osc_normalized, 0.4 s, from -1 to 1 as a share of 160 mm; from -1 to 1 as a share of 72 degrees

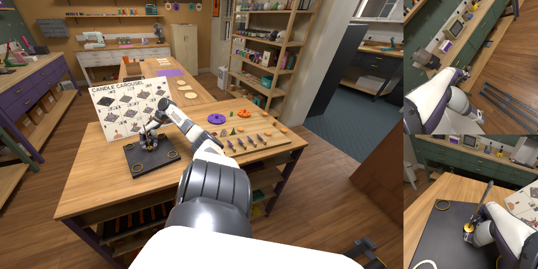R 414 -625 46, -10 37 -92, 94 33 3, 11, tips 15 27 125, 15 64 125, 7 44 68, -10 40 60, -21 40 54. L 554 313 248, 0 0 -100, -100 0 0, 96, tips 15 12 123, 21 -106 124, 4 -106 125, -13 -107 122, -28 -104 102. Base. Head -81 37. Camera 63 -86 576, 13 -78 -61, -99 -16 0

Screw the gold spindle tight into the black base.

[-0.008, -0.009, -0.002, -0.005, -0.001, -0.567, 1.00, 0.000, 0.000, 0.000, 0.000, 0.000, 0.000, 0.000, 0.000, -0.014, 0.001, 0.005, -0.012, -0.001, 0.003, -0.007, 0.000, 0.000, 0.000, 0.000, 0.000, 0.000, -1.00, 0.000, 0.000, 0.000, 0.000, 0.000, 0.000, 0.000, 0.000, 0.000, 0.000, 0.000, 0.000, 0.000, 0.000, 0.000, 0.000, 0.000, 0.000, 0.000, 0.000]
